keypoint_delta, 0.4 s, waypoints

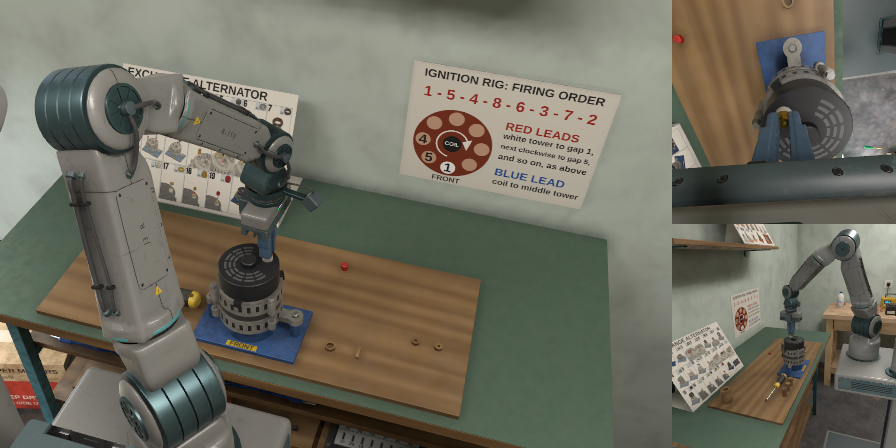R -83 875 905, -1 100 0, -32 0 -95, 10. Base. Camera 1087, 3 67 74, 100 -4 0

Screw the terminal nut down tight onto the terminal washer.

R500500500498500491501500510 B500500500
